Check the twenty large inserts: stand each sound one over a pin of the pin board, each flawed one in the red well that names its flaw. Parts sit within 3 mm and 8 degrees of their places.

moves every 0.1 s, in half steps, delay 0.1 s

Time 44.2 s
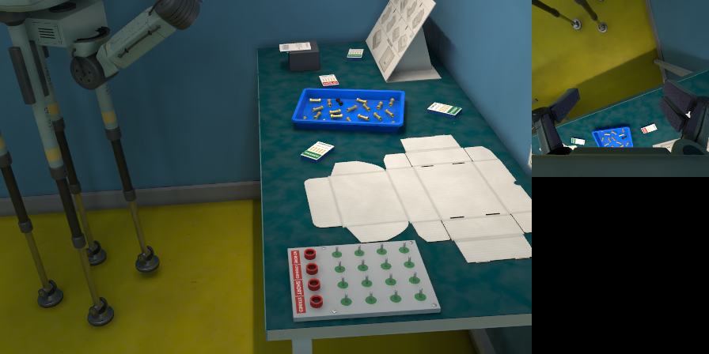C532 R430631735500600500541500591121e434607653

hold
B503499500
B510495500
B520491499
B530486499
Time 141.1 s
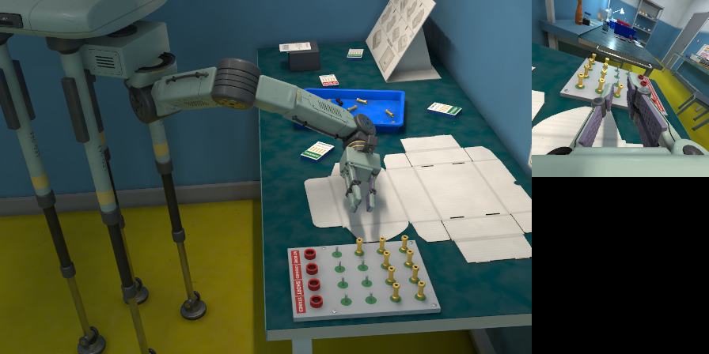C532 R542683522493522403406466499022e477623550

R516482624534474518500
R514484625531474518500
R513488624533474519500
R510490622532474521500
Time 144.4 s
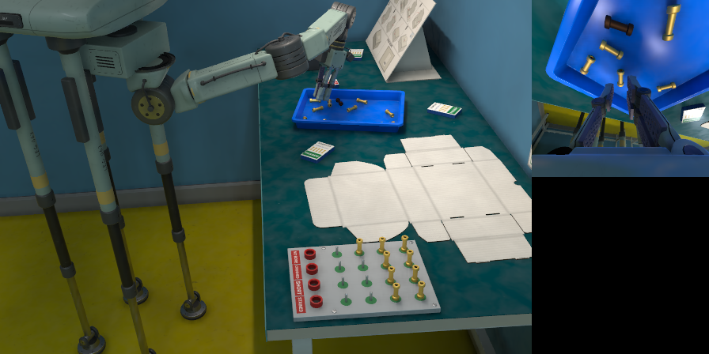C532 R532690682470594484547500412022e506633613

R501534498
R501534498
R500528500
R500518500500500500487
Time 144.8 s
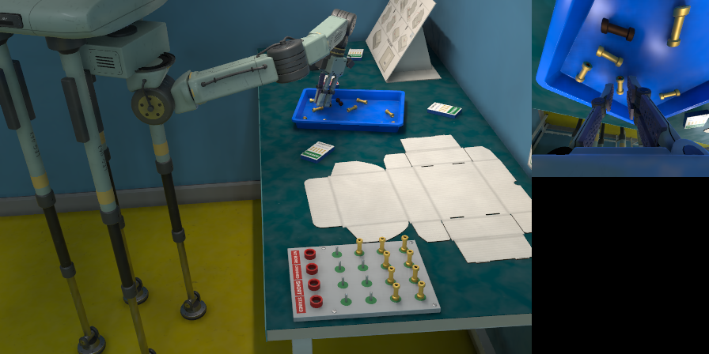C532 R532697682470594484547500412022e507636613

R500510500
hold
hold
hold
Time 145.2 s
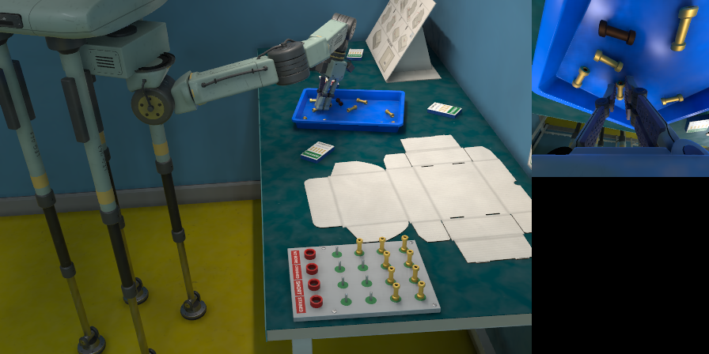C532 R532699681470594484547500412014e507637612

hold
R500498500502500501495
R500484500
R502464494
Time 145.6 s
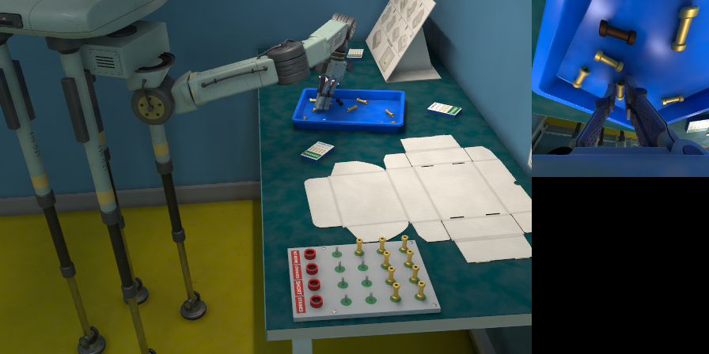C532 R532699682470594484547500412013e507637612

R506446475506502499500
R510440450511504498500
R515444419520506497500
R520448395525508496500
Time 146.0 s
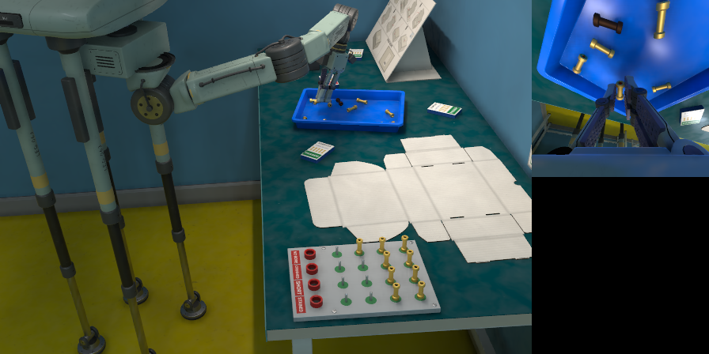C532 R534689676471595488546503411013e506632606

R520458383526510495500
R520466375528510493500
R518474374527508490500
R519478370527508487500
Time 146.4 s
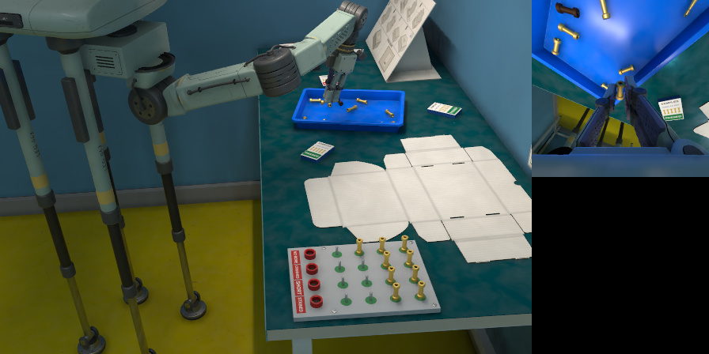C532 R538680653476597509541518411013e498630576

R516480370526510485500
R515484369525510483500
R513488368521510481500
R511490371520510480500
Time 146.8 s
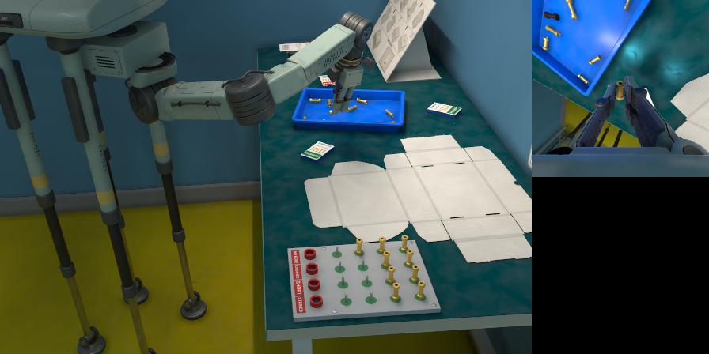C532 R541676625488595529538531413013e481634550

R508490372518510479500
R507492373518510476500
R507494373516510475500
R505496369515510474500
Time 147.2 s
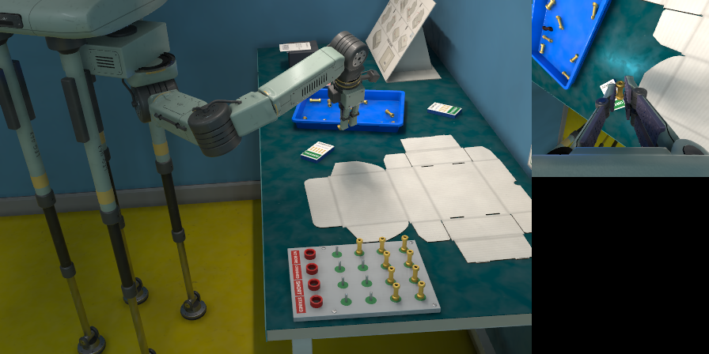C532 R543673598506590542537538415013e462642533

R502498370512510474500
R500500373510512473500
R500500373509512472500
R496502370507512470500
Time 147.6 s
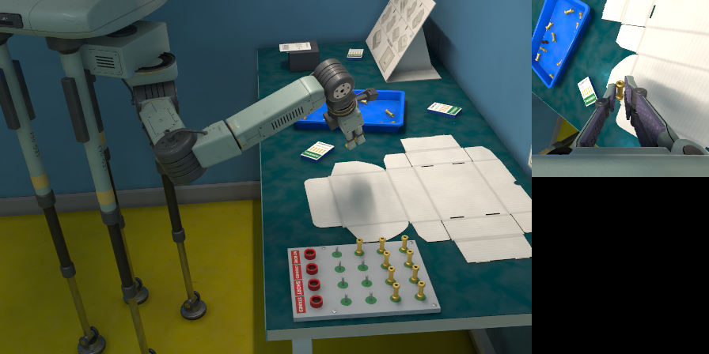C532 R544673571527583550538538416013e444653525

R495502372504512471500
R494504374503514470500
R492506372501514468500
R490508373498516469500
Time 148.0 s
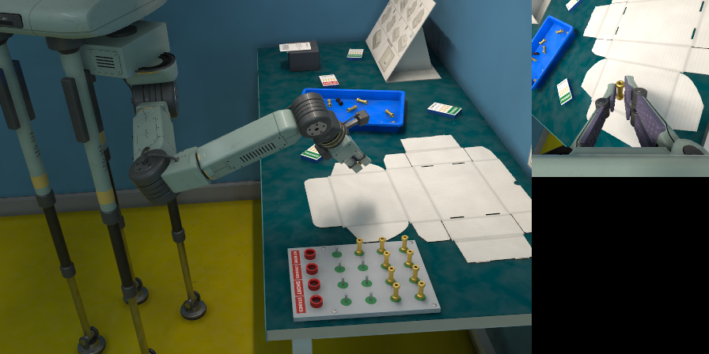C532 R543673544548572550539533414013e430663522

R488508374498516469500
R487510376495516469500
R486514375493516470500
R486514378491518468500
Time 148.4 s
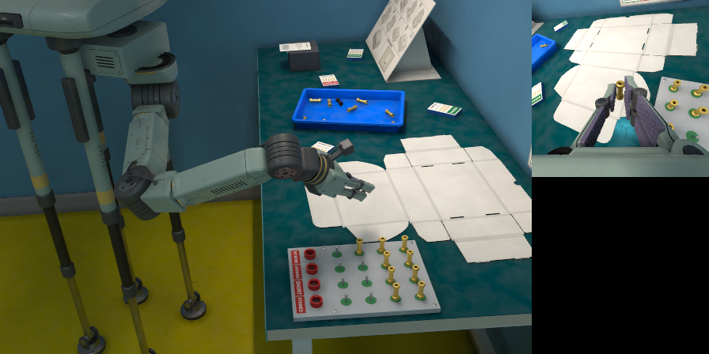C532 R540675517568559542535524410013e421673523

R484518381490518470500
R483522385489518472500
R483524398489516474500
R484526411490516480500
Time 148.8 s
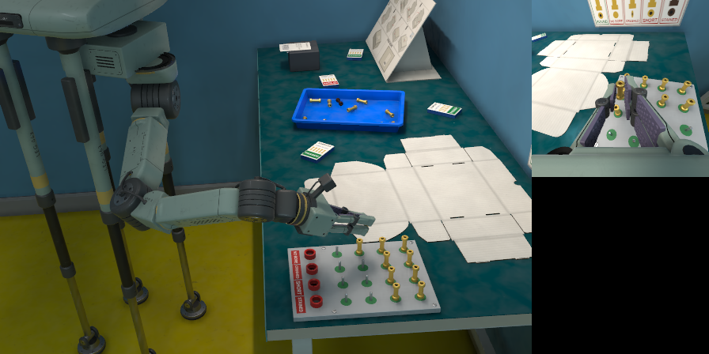C532 R537679492584545529528510405013e417681525

R488528429492514484500
R492530447492510487500
R497530470
R498526489498502496500
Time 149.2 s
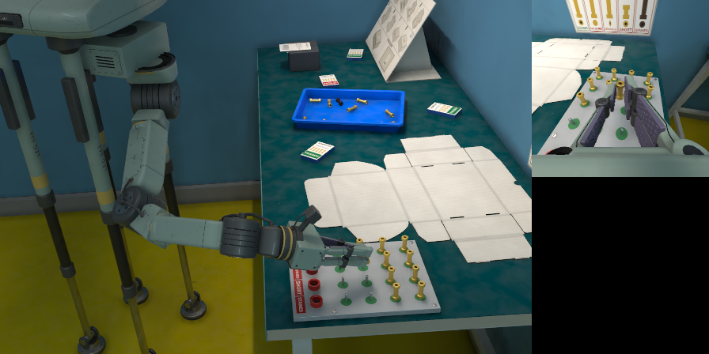C532 R534685476592535519520501402013e417687527

R500514497
hold
hold
hold
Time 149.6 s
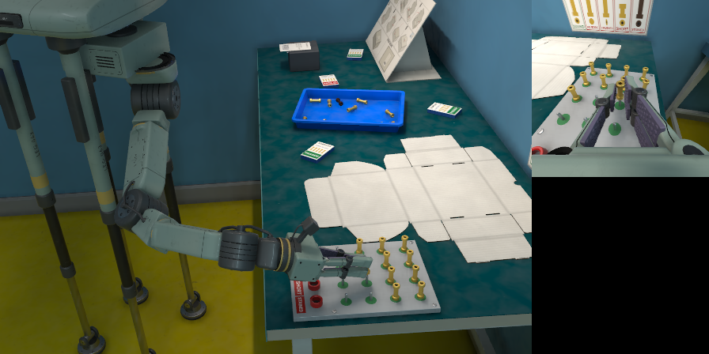C532 R533688474592534518519500402013e417689528

R502504501
R502508501
R502514501
R500518500
R500522500
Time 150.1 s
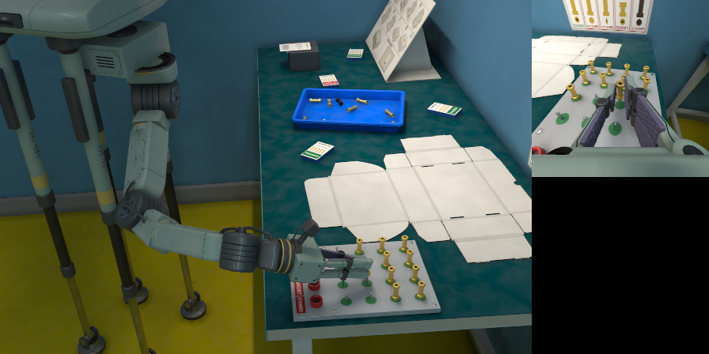C532 R534690474592534518519500402013e417690528

R502526501500500503500
R500520500
R500512500500500500510
R500506500500500500509
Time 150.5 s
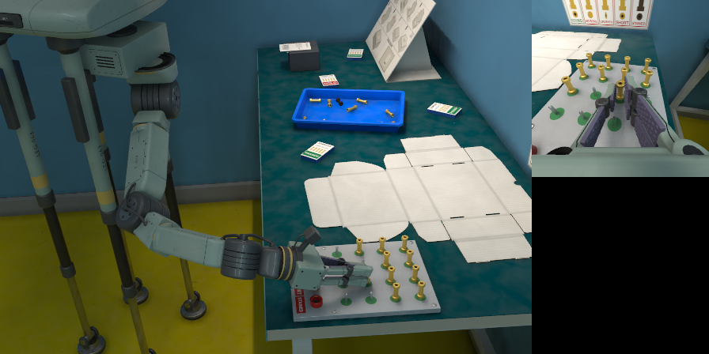C532 R534694474592535518519500402013e417691529

R500502500
hold
R497498500
R491484498
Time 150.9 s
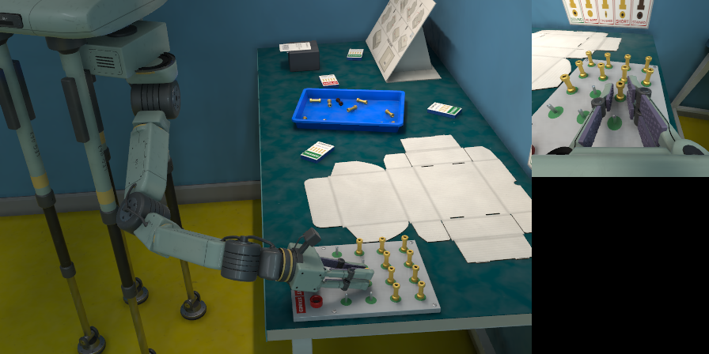C532 R534695474592535518519500402023e417692529

R484466501
R486452522504496505500
R494448552505492514500
R504454585506486522500
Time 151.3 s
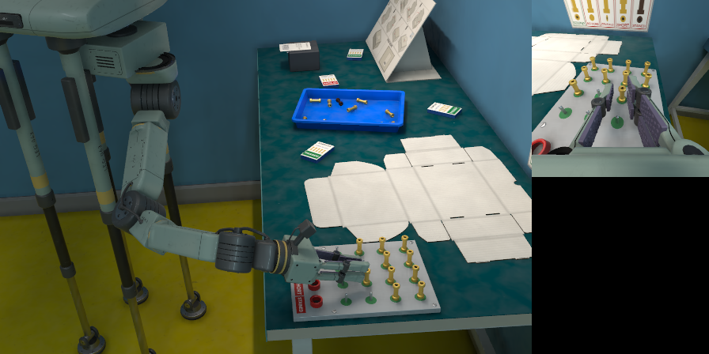C532 R531689476591536519520501402023e415690528

R511462610508482526500
R517470625509480529500
R518478627506480532500
R518482627505480534500
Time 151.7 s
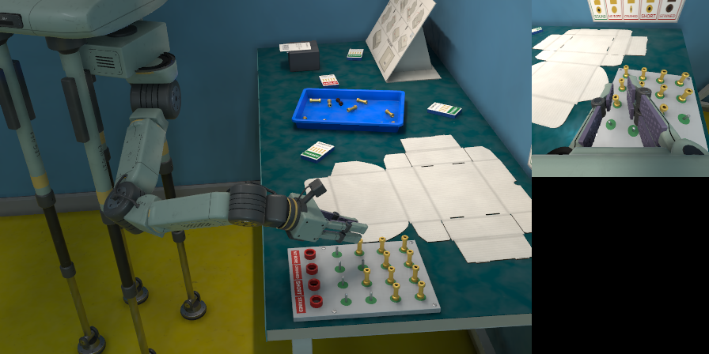C532 R533681497581550530529510405023e413682525

R518484627503482532500
R518488633502482531500
R520488634499482532500
R519492629499484532500
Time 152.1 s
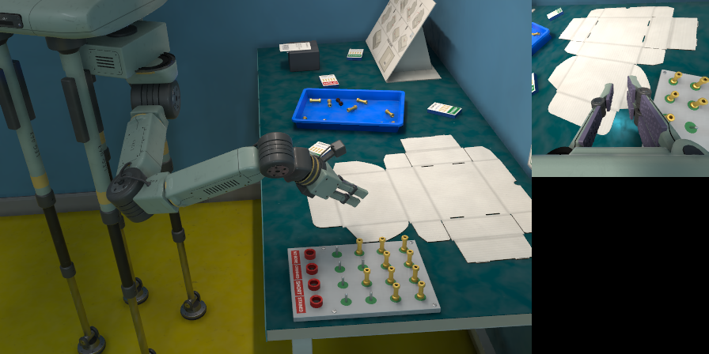C532 R537677525563566541538520410023e418671522

R520490634496484532500
R520494634495484531500
R520494634493484530500
R519498629490486530500e595452520
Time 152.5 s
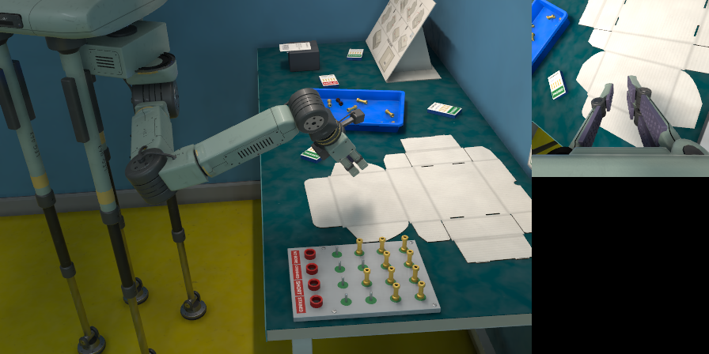C532 R541676553541580545542527413023e432659522

R521496633489486529500e605450530
R520498634487486528500e605442540
R520500631485486526500e606446551
R520500631484488525500
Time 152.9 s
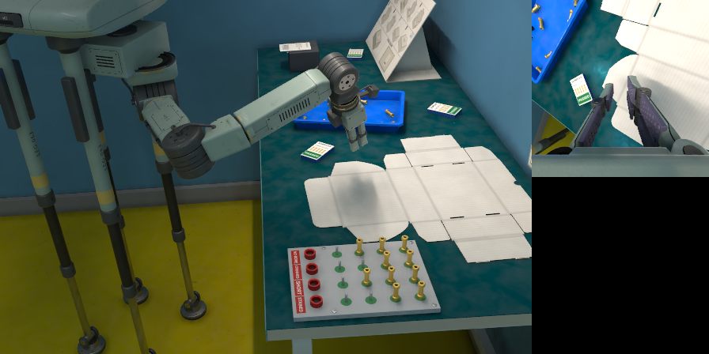C532 R545675581518590541545529416023e453648528

R518502633482488524500
R518504633481488523500
R520506637480488520500
R522508635477488518500
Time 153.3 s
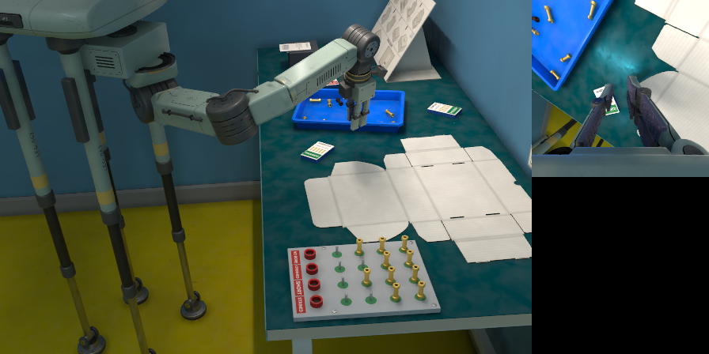C532 R549676609497596529547527416023e476637544

R518510633475488517500
R518510637475488517500
R518514633475490514500
R517518632474490511500
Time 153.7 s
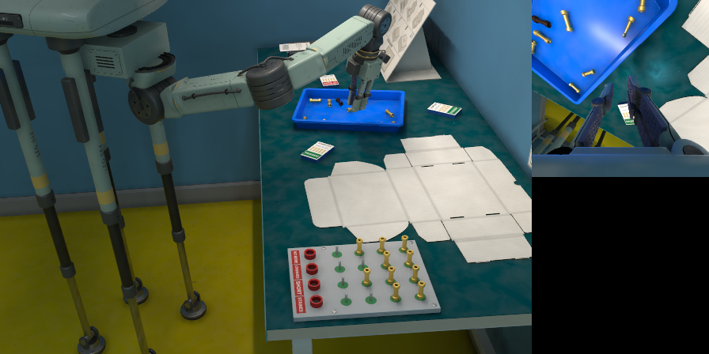C532 R554678638482598511552519417023e497632573

R517522632474488508500
R515524621475488507500
R514528602478490503500
R512532581482492501500
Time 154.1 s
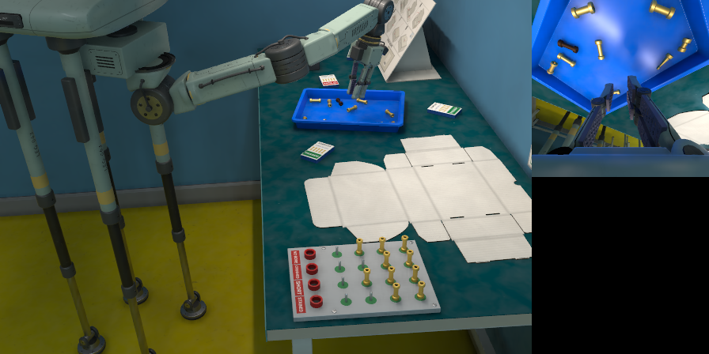C532 R557682665474596491557508418023e506633610

R509534559487494500500
R507532535493496500500
R504530515496498499500
R502518504
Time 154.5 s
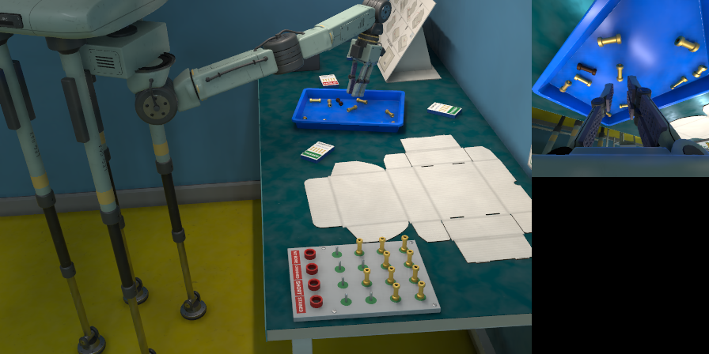C532 R559688678473594480561501421023e504639636

hold
hold
hold
R502512501
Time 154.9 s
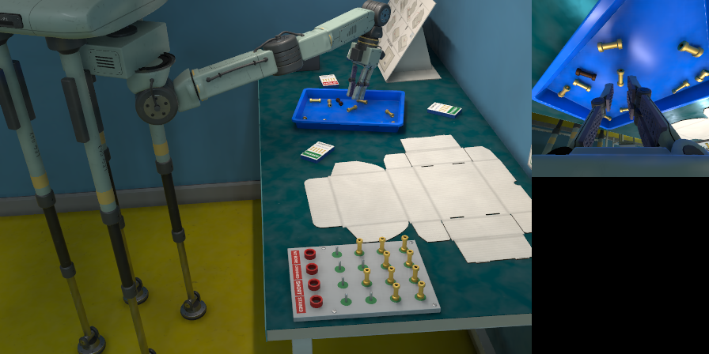C532 R559690679473594479561500421023e504640637

R502524501
R500534500
R501536498
R501528498
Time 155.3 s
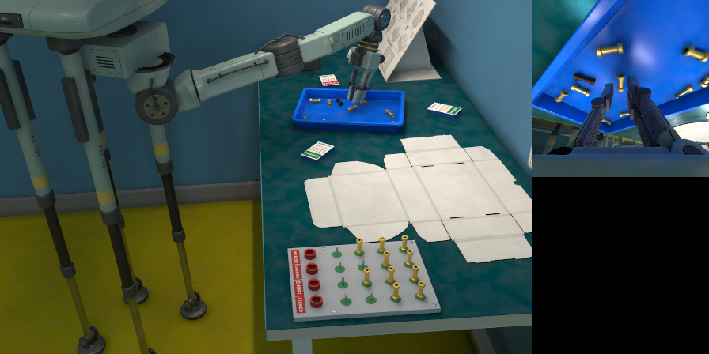C532 R559695679473594479561500421023e504642636

R500518500500500500486
R500508500
hold
hold
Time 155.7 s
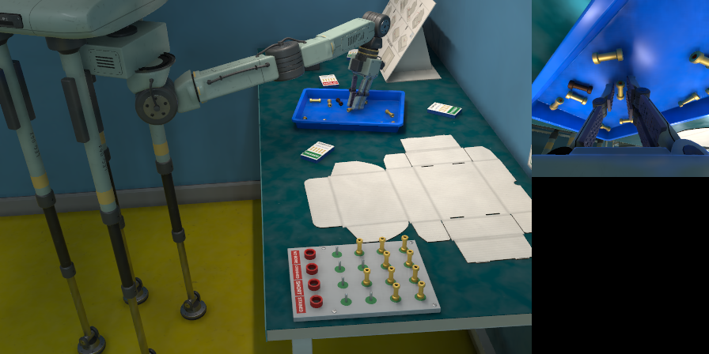C532 R559699679473594479561500421017e505644635

hold
hold
R502498501
R501482498500500500504
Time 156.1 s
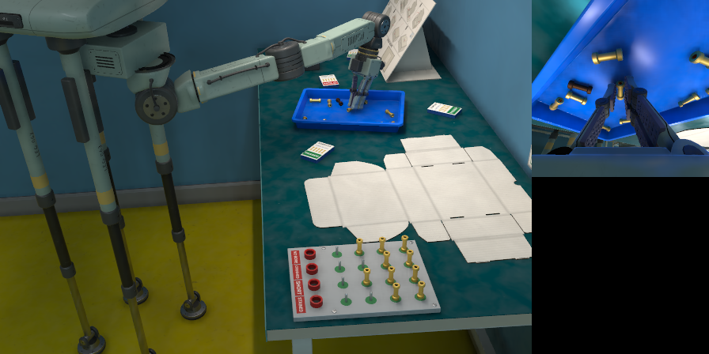C532 R559699679473594479561500421013e505644635

R500464493503500500500
R497448473507502498500
R495444446511506496500
R491444414519510491500
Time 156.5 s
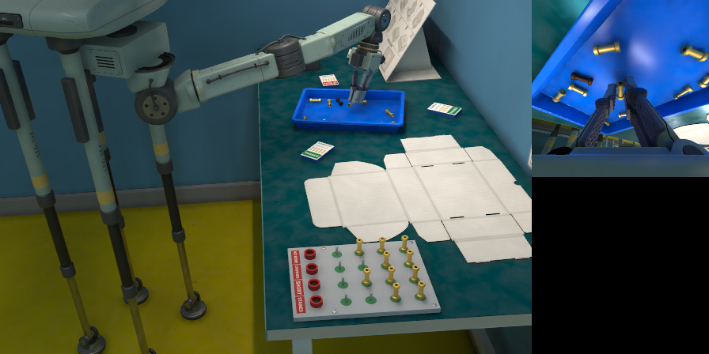C532 R559693677474595481561501421013e506640631

R488450392524514488500
R484458374525516486500
R482466370526516485500
R482474370525516483500
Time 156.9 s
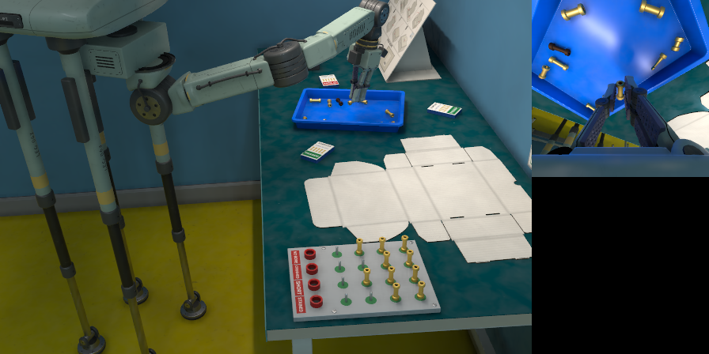C532 R557682656482598497554507416013e504631594

R482478370524514481500
R481482371523514479500
R479486367522516477500
R476488371519514477500
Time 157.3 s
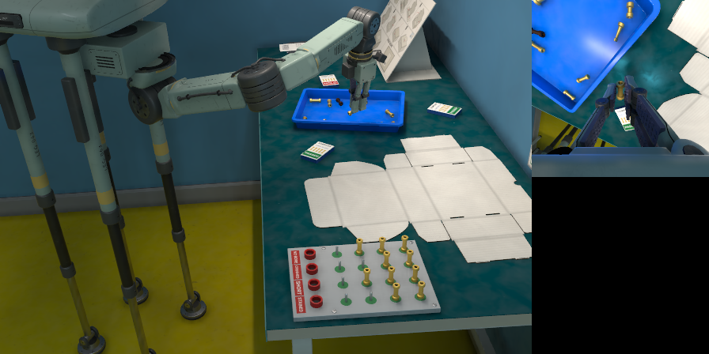C532 R553677628498599516546515413013e488630559

R476490368518514476500
R475492372516516475500e380548404
R475496372516516472500e373554416
R475498372514516471500e373554433
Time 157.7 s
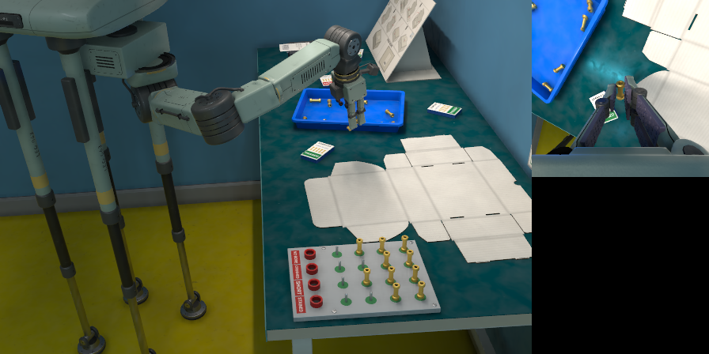C532 R548675601519594528540519410013e463637535

R472498370510516470500e370560446
R471498374508516469500e373564460
R470502376508516469500
R470504376505516469500
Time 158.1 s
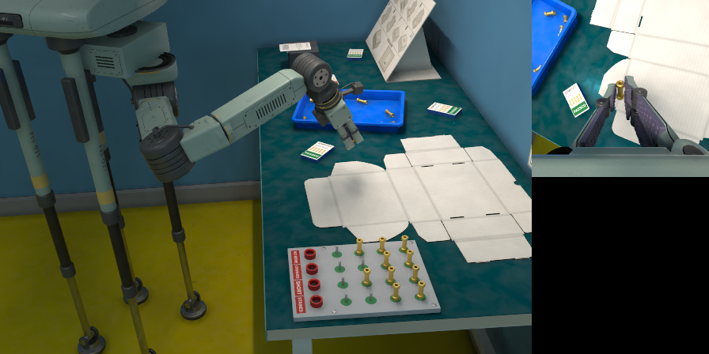C532 R542674574543585532533518407013e436650523

R469506377503516470500
R468506379501518468500
R468508379501518468500
R468512379499518467500
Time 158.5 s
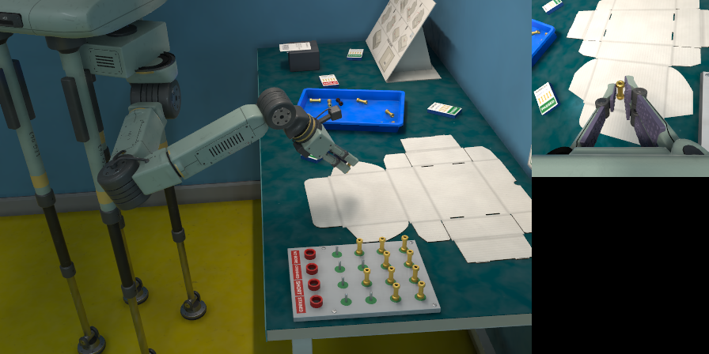C532 R535675548565571528525514404013e411665522

R468514379497520468500
R466516381495520469500
R468518389494518471500
R471522399493518472500
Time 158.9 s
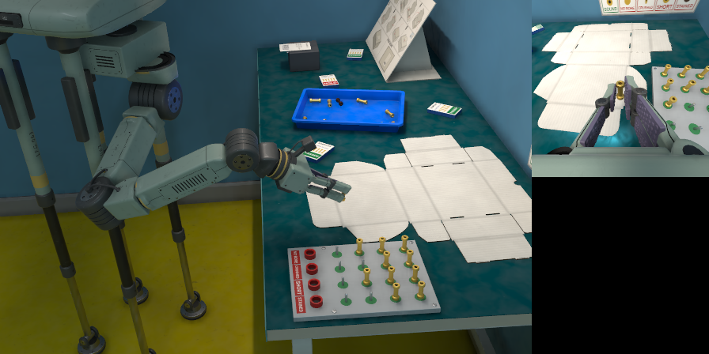C532 R528678522583553517515508401013e396682528

R473526413493516475500
R480528430494514481500
R485528449495510486500
R491530468496506492500
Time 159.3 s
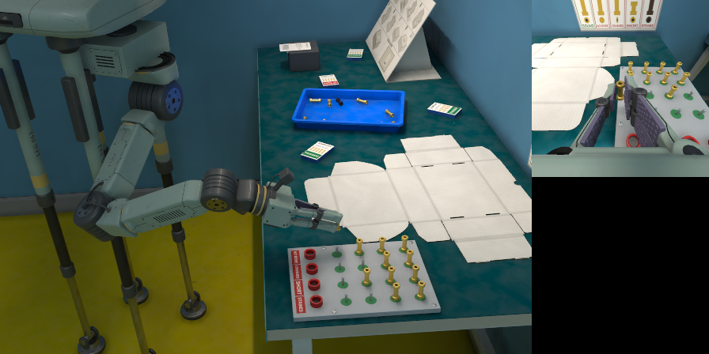C532 R522683503592538505505502400013e390695536

R495526486
R500516497500502500500
hold
hold
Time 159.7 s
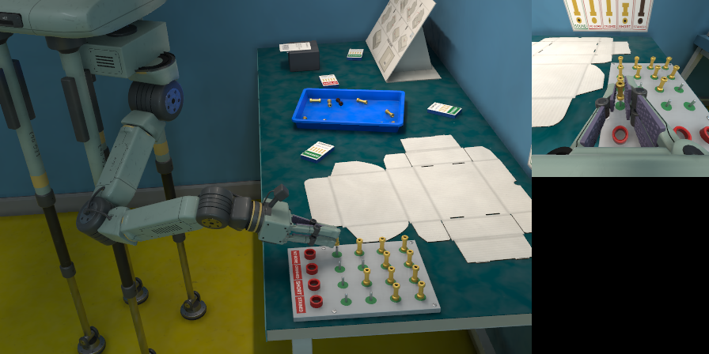C532 R521688499594534502502500400013e390700539

hold
R500504500
R502508501
R503514500
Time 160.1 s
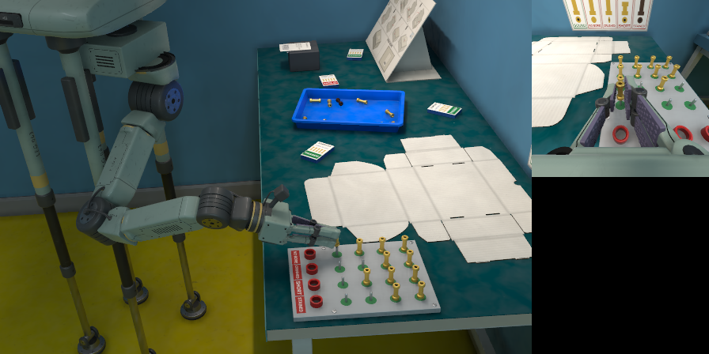C532 R521689499594535501501500400013e390700539

R500516500
R500522500
R500524500
R500520500
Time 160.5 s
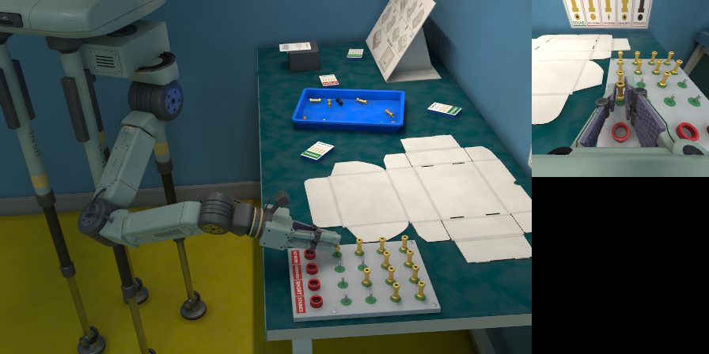C532 R521693499594534501501500400013e390702540

R500512500500500500510
R500506500500500500509
hold
hold
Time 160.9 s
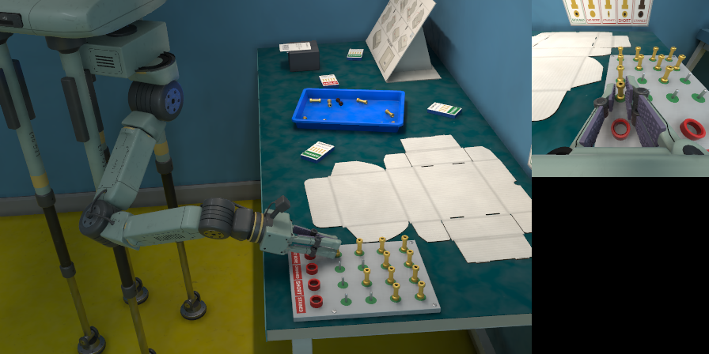C532 R521695499594534501501500400020e390704541

R499498502
R492484501
R485470504
R492456521494496505500
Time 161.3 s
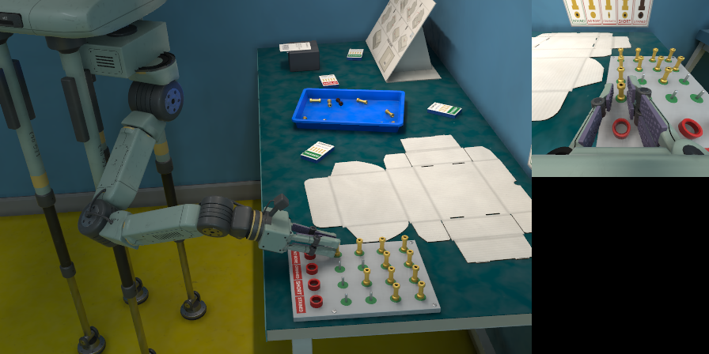C532 R520693499594534501501500400023e389703541

R506452546489490512500
R521456575483484517500
R533466597479480522500
R542474611477478525500
